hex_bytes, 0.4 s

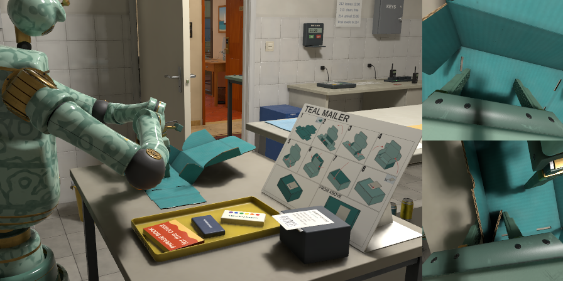R -211 453 1286, -14 94 32, 92 1 39, 44. L -170 463 1421, 10 99 4, 39 0 -92, 95. Base. Camera 478, 0 25 97, 100 0 0

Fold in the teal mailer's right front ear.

8067FD7FF7FF802806E3C800800800800800800218800800800
